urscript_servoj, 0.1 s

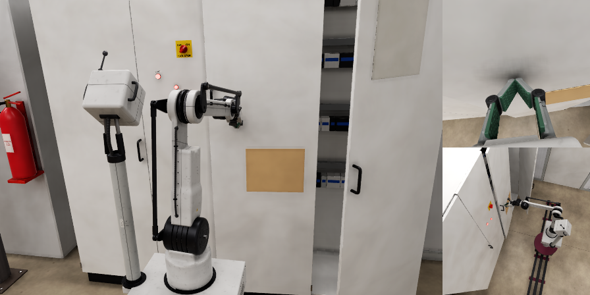R joints 6 10 103 11 39 -14, 803 -53 1214, 78 4 -62, 5 -100 0, 0. Torso joints 249. Base. Camera -993 -375 1695, 93 21 -31, 21 -98 -4
servoj([0.1072, 0.1806, 1.8013, 0.1879, 0.6882, -0.2431])
rq_move(255)
set_torso([0.249])
set_base([0.000, 0.000, 0.0000])

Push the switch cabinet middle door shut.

servoj([0.0930, 0.2231, 1.7946, 0.1515, 0.6778, -0.1953])
